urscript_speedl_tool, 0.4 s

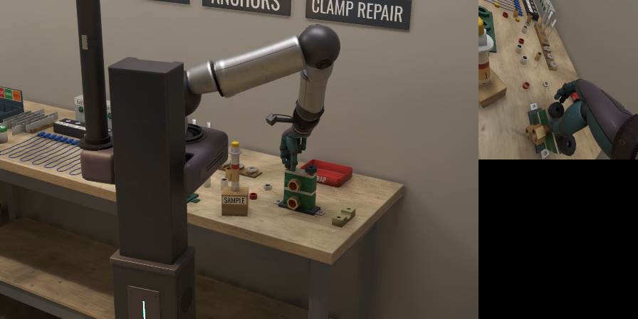R 153 829 2067, -1 100 -1, -23 1 97, 47, tips 15 16 124, 23 78 126, 6 77 125, -10 40 66, -22 39 59. Base. Camera 969, 0 37 93, 100 0 0

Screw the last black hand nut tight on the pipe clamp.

speedl(in_tool([-0.002, -0.003, 0.001, 0.01, -0.02, -1.46]), a=5)
rq_move(131)
set_thumb([0.000, 0.000, 0.000])
set_index([0.000, 0.000, 0.000])
set_middle([0.000, 0.000, 0.000])
set_ring([0.000, 0.000, 0.000])
set_little([0.000, 0.000, 0.000])
set_base([0.000, 0.000, 0.000])
